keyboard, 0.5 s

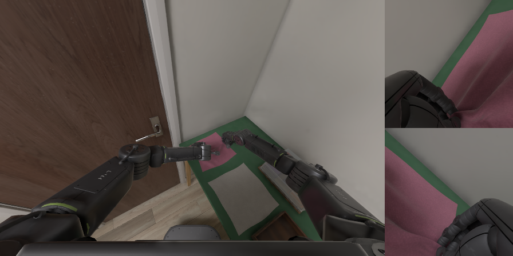R 211 690 475, 3 100 3, -39 -1 92, 0, tips 15 36 101, 18 48 105, 4 47 104, -10 43 102, -24 74 92. L 39 688 399, -3 100 1, 19 1 -98, 0, tips 15 -38 101, 18 -49 105, 3 -46 104, -11 -43 102, -24 -45 92. Base. Head 0 49. Camera 718, 0 75 66, 100 0 0

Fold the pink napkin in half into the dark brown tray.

R> r3 s1 thumb -1 1 0 L> r3 s1 thumb 0 -2 0 index 1 1 -1 middle 1 1 0 ring 0 1 0 little 1 2 0
